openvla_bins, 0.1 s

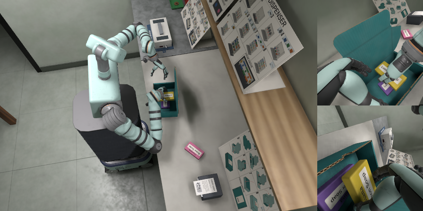R 48 -62 1692, 53 39 75, -5 -87 49, 54, tips 13 6 105, 18 73 106, 4 73 105. L -2 -187 1633, -19 77 61, -98 -22 -2, 72, tips 13 3 105, 18 -82 105, 4 -81 105. Base. Camera 1526, -4 -49 -87

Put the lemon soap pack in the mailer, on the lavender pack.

128 131 134 128 128 128 126 128 128 128 128 128 128 128 128 128 128 128 128 128 128 128 228 128 128 128 128 128 128 128 128 128 128 128 128
